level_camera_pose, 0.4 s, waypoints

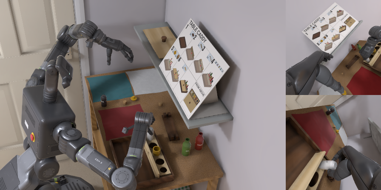R 63 1367 1353, 41 91 11, -28 1 96, 17, tips 15 24 124, 15 66 125, 7 46 63, -10 42 56, -22 42 51. L -93 1076 1543, 26 97 -3, -96 26 10, 96, tips 15 12 123, 21 -106 124, 4 -106 125, -13 -107 122, -28 -104 102. Base. Camera 1468, 1 64 77, 100 -2 0
R516842588541591511472501596017t500500500i500500500m500500500r500500500l500500500 L477769636526597497404526510096t500500500i500500500m500500500r500500500l500500500 B500500500

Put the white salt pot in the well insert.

R515845588541591511472501596002t502521494i503480494r500500501l501500500
